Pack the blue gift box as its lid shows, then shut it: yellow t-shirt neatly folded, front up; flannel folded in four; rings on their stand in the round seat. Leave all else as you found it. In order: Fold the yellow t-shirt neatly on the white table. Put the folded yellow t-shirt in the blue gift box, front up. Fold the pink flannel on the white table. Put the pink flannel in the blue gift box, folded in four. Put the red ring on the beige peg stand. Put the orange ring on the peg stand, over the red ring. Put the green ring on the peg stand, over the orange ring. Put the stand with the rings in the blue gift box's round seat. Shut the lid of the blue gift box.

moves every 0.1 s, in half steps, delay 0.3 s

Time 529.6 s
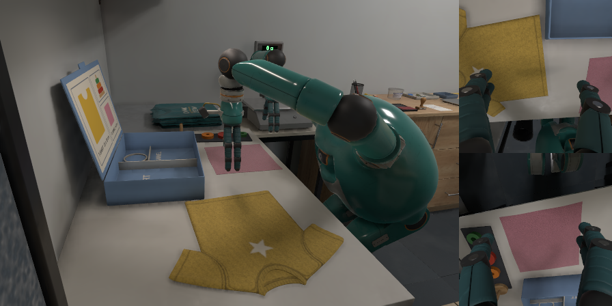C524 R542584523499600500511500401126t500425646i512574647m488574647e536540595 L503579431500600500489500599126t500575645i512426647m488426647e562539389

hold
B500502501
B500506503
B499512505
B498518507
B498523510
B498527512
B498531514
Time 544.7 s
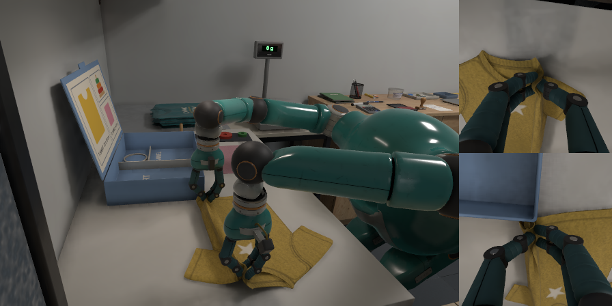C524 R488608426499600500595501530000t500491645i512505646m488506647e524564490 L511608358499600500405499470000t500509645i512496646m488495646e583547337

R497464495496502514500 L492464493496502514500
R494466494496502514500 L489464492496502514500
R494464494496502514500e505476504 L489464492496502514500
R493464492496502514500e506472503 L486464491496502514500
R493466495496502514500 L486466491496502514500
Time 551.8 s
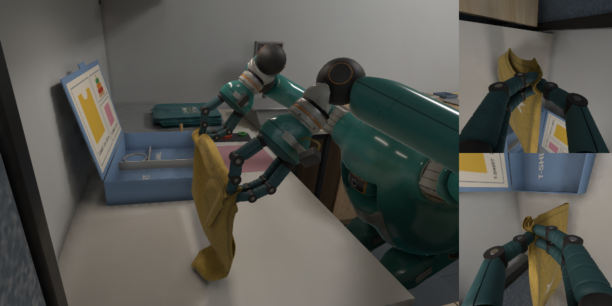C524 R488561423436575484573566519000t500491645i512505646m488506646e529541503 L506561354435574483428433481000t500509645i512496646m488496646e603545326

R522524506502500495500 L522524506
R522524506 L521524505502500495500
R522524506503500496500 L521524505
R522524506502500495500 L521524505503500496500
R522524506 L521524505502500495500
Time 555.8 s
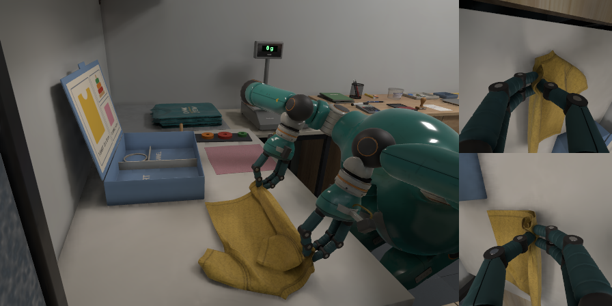C524 R528603433466594491591535523000t500491645i512505646m488506646e524555508 L546602364466593491409465477000t500509645i512496646m488496646e622553319

R524522507502500492500 L523522506502498492500
R524522507502500492500 L524522507502500492500
R523522506502500492500 L523520506502500492500
R519518506501502493500 L518516504503500494500
R514512504500502496500 L514512504502500495500
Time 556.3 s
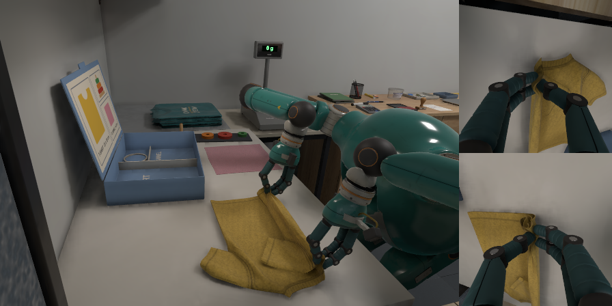C524 R535609435473596493593528524000t500491645i512505646m488506646e523558507 L553609366473596493407472476000t500509645i512496646m488496646e623555318

R505504502501500497500 L508508502
R503502501
hold
R500500500
Rt500531480i500478487m500476486 Lt500471481i500522487m500522487
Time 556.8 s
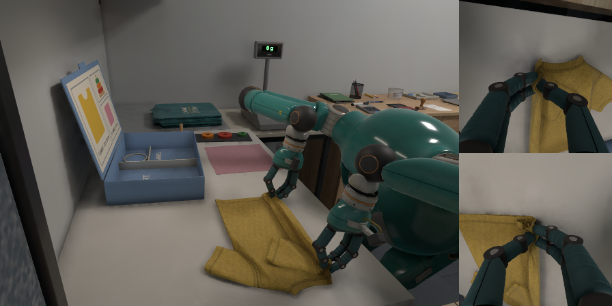C524 R538612435476597494594524524000t500491645i512505646m488506646e522560507 L556612366477597494406476476000t500509645i512496646m488496646e624555318

R503500501t500520488i500487492m500486492 Lt500481488i500513492m500513492
R504500503501500497500t500499497i500506498m500505498 L503500501501500497500t500501498i500493499m500493499
R505500502500500496500t500484500i500519500m500518500 L505500502t500517501i500480501m500480501
R505500502500500496500t500481501i500521501m500521501 L505500502501500497500t500520501i500477501m500478501
R505500502501500497500t500483502i500518502m500517502 L505500502501500497500t500517502m500483501
R503500501503500496500t500493501i500507501m500507501 L503500501502500495500t500506500i500493500m500493500
R504500500t500499500 L503500501t500501500
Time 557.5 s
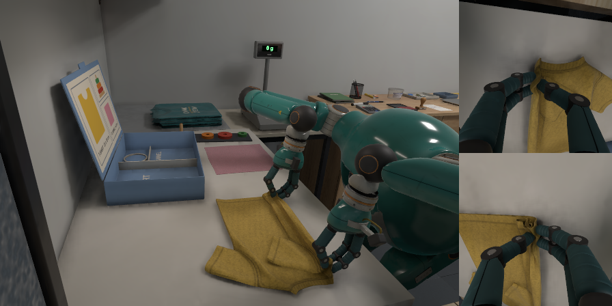C524 R539612436479597494595522524016t500483644i512516645m488516646e522560507 L557612367478597494406478476016t500517645i512485646m488484646e624555318

R505500502500500496500e501492502 L504500503501500497500m500501500
R505500502500500496500e502492504 L505500502501500497500
R504500503500500496500e500500504 L505500502501500497500
R505500502 L504502500502500495500
R505500502501500497500 L504502503
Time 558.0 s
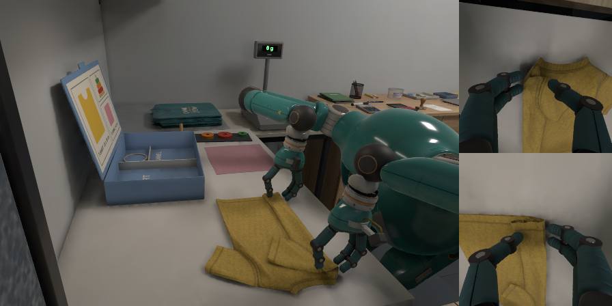C524 R540612436481598495595519524037t500472645i512527647m488527647e522559507 L558612367481598495405481475037t500528645i512473646m488473646e623555318

hold
hold
hold
R500484500502500495500t500505500i500495500m500494500 L502482499501500497500t500496500i500505500m500504500
R499466498502500492500 L501466497502500492500
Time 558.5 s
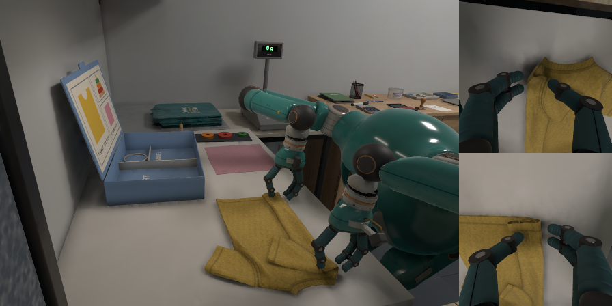C524 R542612437484599496596516524037t500473645i512527647m488527647e522559507 L559612367484599496404484475037t500528645i512473646m488474646e623555318

R497454499503500489500t500505500i500495500m500494500 L497454499503500489500t500496500m500504500
R495452498503500489500t500503499i500497499m500496499 L493450499503500489500m500502500e480482509
R484458495504500491500t500509497i500492498m500492497 L480454502501500490500t500489497i500508498m500508498
R471464493503500494500t500503499i500497499m500497499 L463462504502500492500t500498500i500502500m500502500
R458472489502500495500t500505499i500496499m500495499 L443468504502500495500t500492497i500507498m500506498
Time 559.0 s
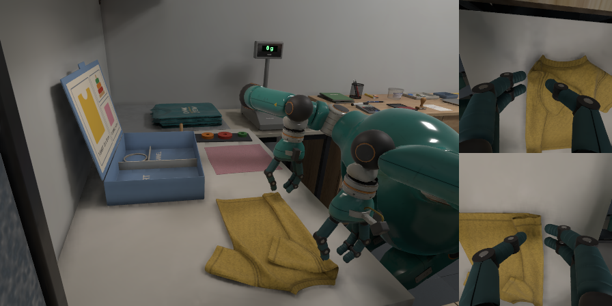C524 R541604436491600497596510525026t500478645i512522647m488521647e523557507 L559604367490599498404490475029t500524645i512478646m488478646e621554319

R448476487502500495500t500496502i500503501m500504501 L429472504502500495500t500504501i500497501m500497501
R443482488502500495500m500504501 L423478505501500493500i500497501
R441486487502500495500 L420484504502500495500t500505502e431484533
R443492488500500496500 L425492504501500497500
R450498488e501496490 L429496504499500498500
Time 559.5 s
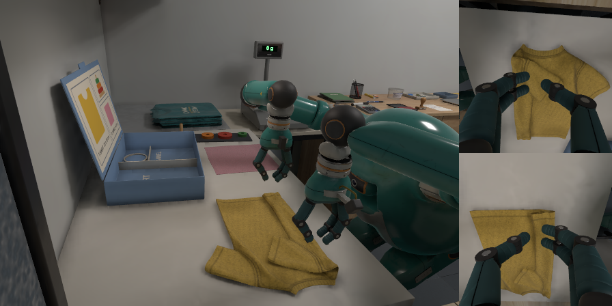C524 R531596434497600500597503525019t500482645i512518646m488517646e524555506 L546595368497600500403497475019t500518644i512482646m488482645e608549323

R456500490500500500500 L434500504
R456500490 L436500503
R456502490 L435502501
R458504489 L435504501
R458504489 L435506501
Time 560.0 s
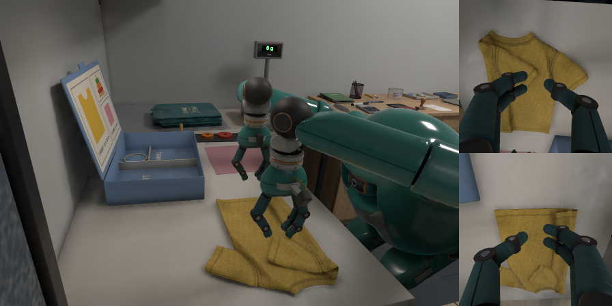C524 R518594431501600500597499525023t500479645i512520646m488520646e524555503 L526593369501600500403501475025t500522645i512480646m488479646e591547332

R459506491 L435508501
R459508491 L432510500
R460508490 L435512501
R468508492 L446512502
R477506494 L462510500
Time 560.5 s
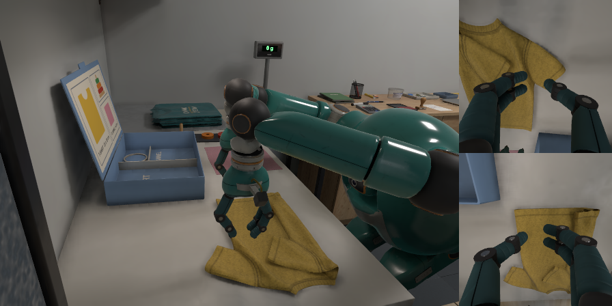C524 R506595428501600500597499525023t500479645i512520646m488520646e524557498 L508594370501600500403501475025t500522645i512480646m488479646e578548341

L479506500
R497500499
hold
R500500500
R500502500
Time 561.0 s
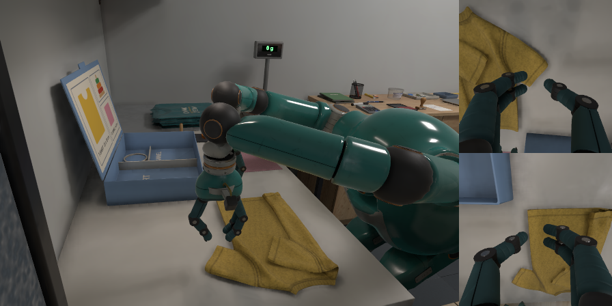C524 R500597427501600500597499525023t500479645i512520646m488520646e524558494 L497597370501600500403501475025t500522645i512480646m488479646e568551351

R500510500t500504499i500498500m500498500 L499510498
R500522500t500501500m500499500 L501522497
R503534501t500505498i500497499m500497499 L500536496
R503544501t500499500i500501500m500501500e495516512 L500544496
R501550502t500499501i500500501m500500501 L500550496e503516489
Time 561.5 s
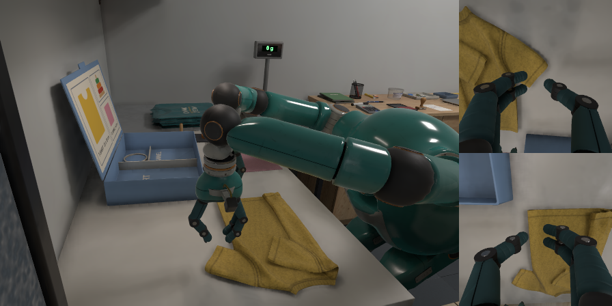C524 R500599427501600500597499525020t500481645i512519646m488519646e524559494 L498599370500600500403500475025t500522645i512480646m488479646e569552350

R501546502499500503500i500500501 L500548496e504512491
R501538502 L499538498
R501528502 L501528497
R501514502 L501514497
L500504500501500502500
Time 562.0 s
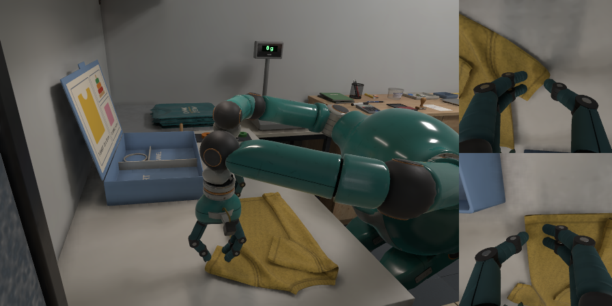C524 R500610427499600500597500525021t500481646i512518647m488519647e523563497 L497610369500600500403500475025t500522645i512480646m488479646e569555348

R500500500
hold
hold
R500502500 L500502500
R500506500 L500506500
R500508500 L500508500
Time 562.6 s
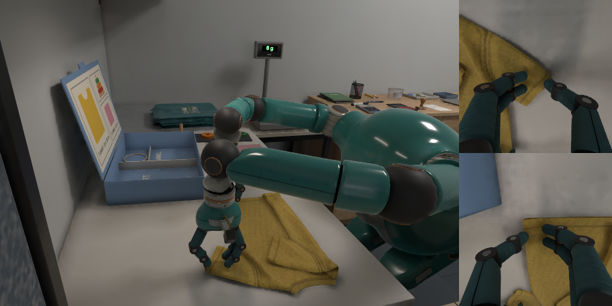C524 R500613427499600500597501525020t500481646i512518647m488518647e522565498 L497613368500600500403500475025t500522645i512480646m488479646e569557347

R500506500 L500508500
R500506500 L500506500
R500506500 L500506500
R500508500 L500508500
L499508498
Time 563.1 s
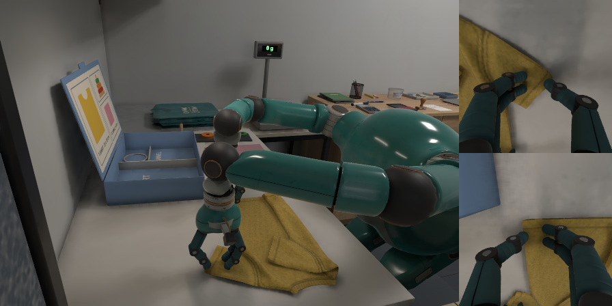C524 R500614427499600500597501525020t500481646i512518647m488518647e522566498 L497614369500600500403500475025t500522645i512480646m488479646e569558346

Ri500501500 L499510498
Rm500501500
L500508500
Lm500500501
Ri500502501 Li500499501
hold
Lt500501501
hold
R500508500t500505500i500498501m500497501 Lt500497500i500503500m500504500
Rt500506500i500496501m500496501 L502508499t500495500i500505500m500505500
R503508501t500506500 Lt500495500m500505500
R503508501t500506500i500496500m500495500 L502508499t500495500i500504500m500505500
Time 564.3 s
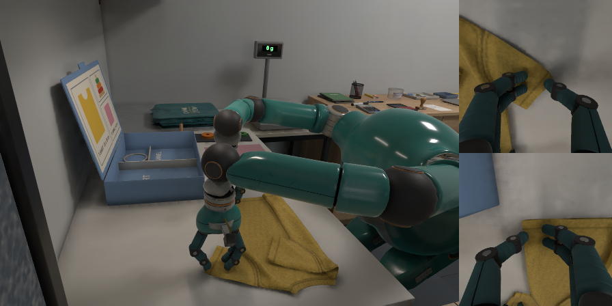C524 R500615427500600500597500525020t500481646i512518646m488518646e522566498 L498615369499600500403499475025t500522645i512480647m488480647e569558346

R503508501t500506500i500495500m500495500 L502508499t500496500i500504500m500505500
R503508501t500506499m500496500 L503508501t500496500i500504500m500505500
R503506501t500506500i500496501m500496501 L503508501t500496500i500504500m500505500
R503508501t500506500i500496501m500496501 L503508501t500496500i500504500m500504500
R503508501i500496500m500496500 L503508501t500496500i500504500m500504500
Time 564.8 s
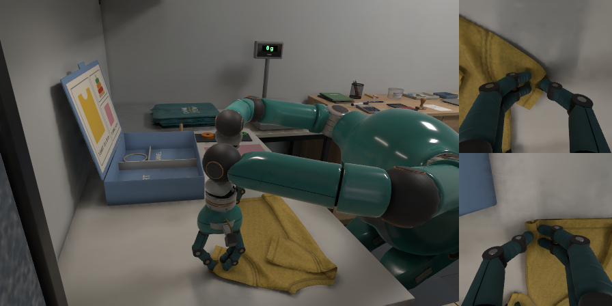C524 R501615428500600500597501525004t500490646i512511646m488511646e522566498 L498615369499600500403499475011t500515645i512486646m488487646e570558346

Rt500502499i500495500m500494500 L502508499t500497501i500504501m500504501
Ri500494499 Lt500497501i500504501m500504501
R501508502m500499499 Lt500496500i500504500m500505500
R498508501t500506498i500498499m500498499 L499510498t500495500i500506500m500506500
Rt500518492i500490495m500489495 Lt500499499
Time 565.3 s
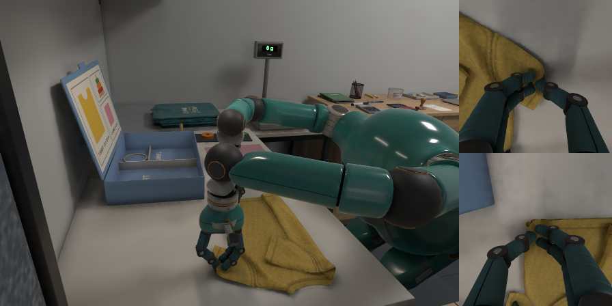C524 R502614428499600500597501525000t500492647i512507647m488507647e522566499 L499615369499600500403499475000t500508645i512492646m488493646e570558345

Rt500528484i500482490m500480490 Lt500492496i500507497m500508496
Rt500534477i500475486m500474485 Lt500479489i500516492m500517491
Lt500468480i500523486m500524485
Ri500476486 Lt500466478i500525485m500526484
hold
hold
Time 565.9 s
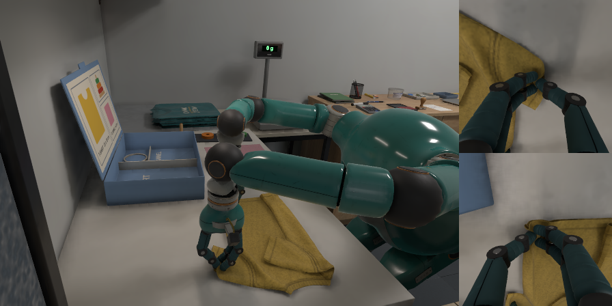C524 R502614428499600500597501525000t500493646i512505646m488505647e522566499 L499615369499600500403499475000t500507646i512496647m488497647e570558345

L502506499
R500502500 L502502499
R501498502499500503500 L502492499498500501500
R501494502500500504500 L504482500497500504500
R503488501498500505500 L508476502498500505500
R503488501498500505500 L511476503
R504488503498500505500 L511478503499500503500
R504490503500500504500 L510480501497500504500
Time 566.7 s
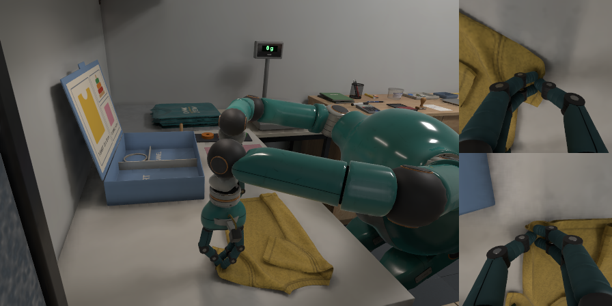C524 R502614428497600500597503525000t500493646i512505646m488505647e522566499 L500612369498600499403497475000t500507646i512496647m488497647e571557344

R503492501498500505500 L511480503498500505500
R504492500498500505500 L514480504498500505500
R505492502499502507500 L514482504498500505500
R505492502498500508500 L514484504498500505500
R505494502498500508500 L516484505499500507500
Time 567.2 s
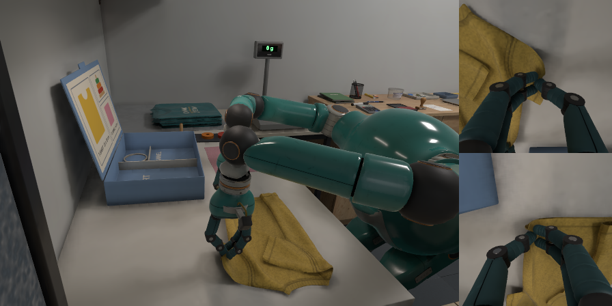C524 R503611428492600498596508525000t500493646i512505646m488505647e522564501 L503606370493600498403493475000t500507646i512496647m488497647e575553342

R505494502498500508500 L519484506499500507500
R508494502499500507500 L519486506498500505500
R508494502499500507500 L521486505498500505500
R508496502498500508500 L521486505499500507500
R508496502497500506500 L523488506499500507500
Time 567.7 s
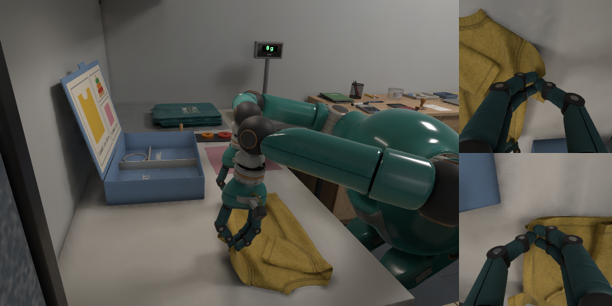C524 R505609429484599496596516524000t500493646i512504646m488505647e522563503 L507602371487599496404487475000t500507646i512496647m488497647e580551338

R505496502498500505500 L521490505498500505500
R504498500498500505500 L516492505497500504500
R503500501 L508496502
hold
L500500500
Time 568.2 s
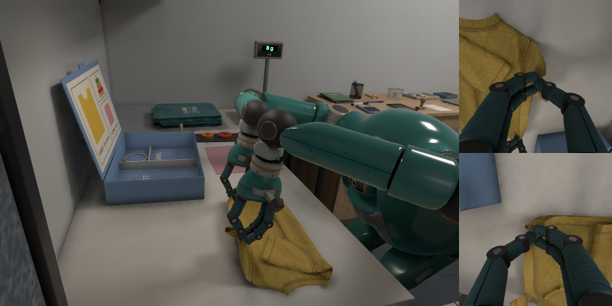C524 R506607429478597495594523524000t500493646i512504646m488505647e522562505 L513598372481598495405480475000t500507646i512496647m488497647e585549334

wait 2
R502500499501500502500 L503500501501500502500
R504500500499500503500 L510500501
R505500502498500505500 L518502504499500503500
R505500502498500505500 L524502507499502503500
R507502501499500507500 L527500508500502504500e521494489
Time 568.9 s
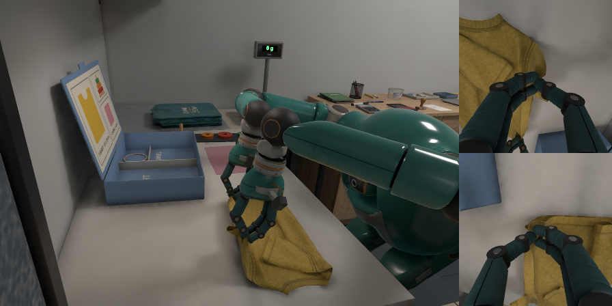C524 R507607429476597495594524524000t500493646i512504646m488505647e522561506 L514598373480598495405480475000t500507646i512496647m488497647e587549333

R508502502499500507500 L527500508500500504500e522490490
R508500502498500508500 L527502508498500505500
R505500502497500506500 L527504508
R505502502498500505500 L526504506499500503500
R507504501499500507500 L526504506500500504500
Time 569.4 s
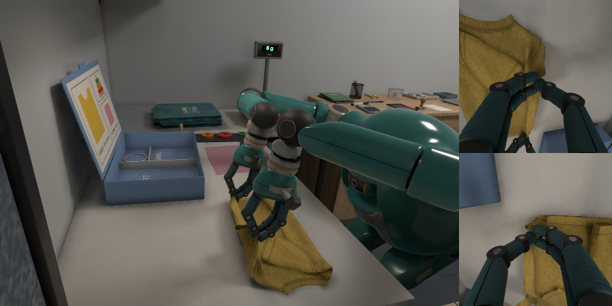C524 R508608429471596494593529524000t500493646i512504646m488505647e522561507 L520598374477597494406476476000t500507646i512496647m488497647e592548331

R507502501498500508500 L526504506500500504500
R508500502498500508500 L524504507499500503500
R506502503499500507500 L523504506499500503500
R505504502498500505500 L523504506
R505502502498500505500 L523506506501500502500
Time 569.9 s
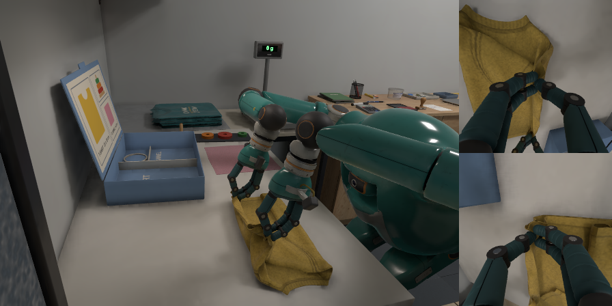C524 R510608430465593491590536523000t500493646i512504646m488505647e522561508 L527599376473596494407472477000t500507646i512496647m488497647e597548328

R504502503498500505500e502490504 L524508507
R505504502499500507500e502492504 L524510507498500501500
R505504502499500507500 L522512506
R505504502498500505500 L521514505501500502500
R505506502497500506500 L521516505501500502500
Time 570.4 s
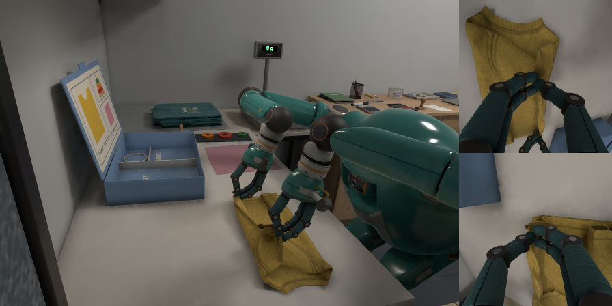C524 R511608430459591490588542523000t500493646i512504646m488505647e522560509 L533601378471595493407470477000t500507646i512496647m488497647e600549326

R504506500497500506500 L523518506
R505506502498500505500 L522518506
R505506502499500507500 L521518505498500501500
R505506502499500507500 L521520505499500503500
R503504501498500505500 L518518504
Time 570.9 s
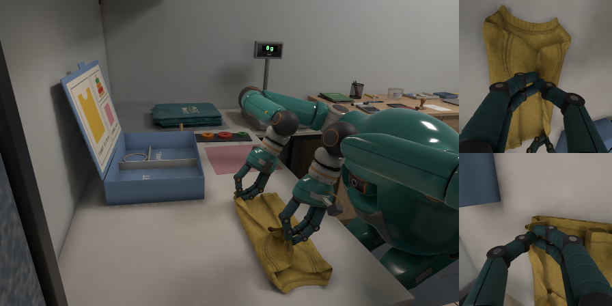C524 R513610430453588488585548522000t500493646i512504646m488505647e522560509 L539605379469595493408469477000t500507646i512496647m488497647e603550324

R503504501 L514514504
R500502500499500503500 L508508502
L503504501
R500500500
hold
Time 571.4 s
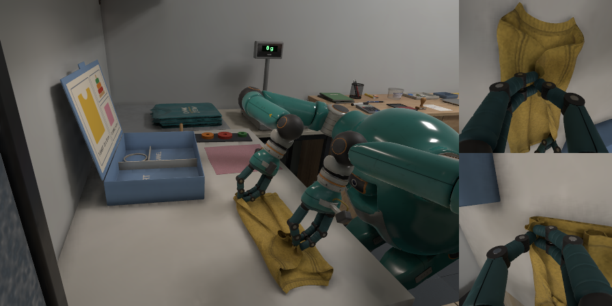C524 R514611431449585487582552521000t500493646i512504646m488505647e522561509 L544609381468594492408467477000t500507646i512496647m488497647e605551323

hold
R503500501
R505500502499500503500
R508498502
R509498504498500505500
R509500504498500505500
R509500504498500505500
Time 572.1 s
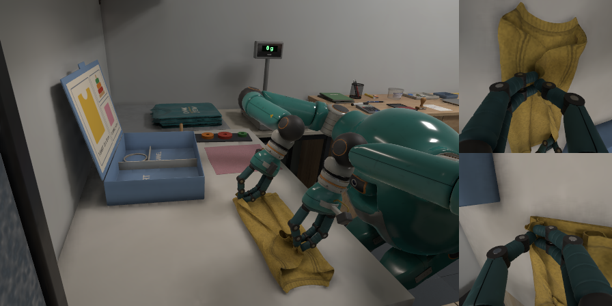C524 R514611431447584487581554521000t500493646i512504646m488505647e522561509 L545610381468595492408467477000t500507646i512496647m488497647e605551323

R511500503498500505500
R511498503498500505500
R508500502
R505500502499500503500
hold
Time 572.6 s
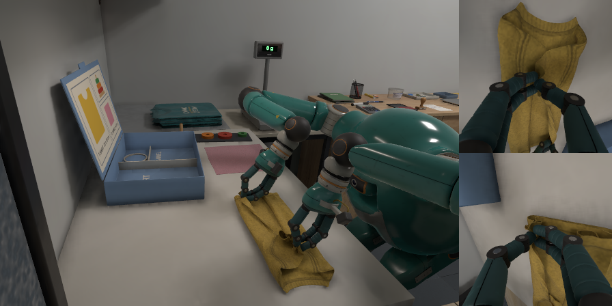C524 R516611432444581486579558520000t500493646i512504646m488505647e522560509 L545610381468595492408467477000t500507646i512496647m488497647e605551323

R501500502
hold
R500500500
hold
R500500500503500496500t500527483i500482490m500480489 L502500499t500474483i500519488m500520488
R500498500504500491500t500507493i500498497m500497496 L503500501500500496500t500493494i500502496m500502496
